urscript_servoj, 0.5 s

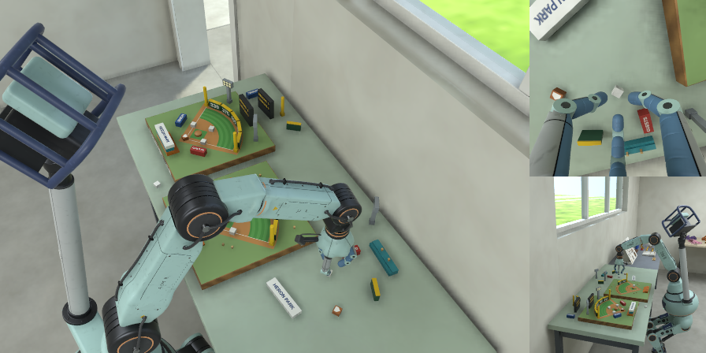R joints 17 15 91 4 62 -43, 476 -137 53, 0 0 -100, 91 42 0, 35, tips 0 -26 147, 22 13 147, -22 13 146. Torso joints 109. Base. Camera -77 -582 1154, 41 54 -74, 79 -61 -1
servoj([0.2913, 0.2590, 1.5848, 0.0661, 1.0889, -0.7472])
rq_move(192)
set_thumb([0.000, -0.026, 0.147])
set_index([0.022, 0.013, 0.147])
set_middle([-0.022, 0.013, 0.146])
set_torso([0.109])
set_base([0.000, 0.000, 0.0000])

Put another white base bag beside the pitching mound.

servoj([0.2891, 0.2675, 1.6119, 0.0674, 1.0494, -0.7465])
set_thumb([0.000, -0.025, 0.147])
set_index([0.022, 0.012, 0.147])
set_middle([-0.022, 0.013, 0.147])
